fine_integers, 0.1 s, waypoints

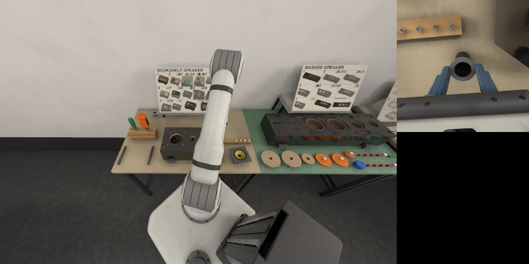R 322 -439 67, 0 -1 -100, 71 71 0, 45. Base. Head -45 51. Camera -22 97 806, 45 -44 -78, -70 -71 0
32202,-43931,6713,11971,29005,-66,4535,0,0,0,-7798,8920

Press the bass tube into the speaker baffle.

32212,-43936,8792,11942,28904,-38,3539,21,-1,1,-7665,8934
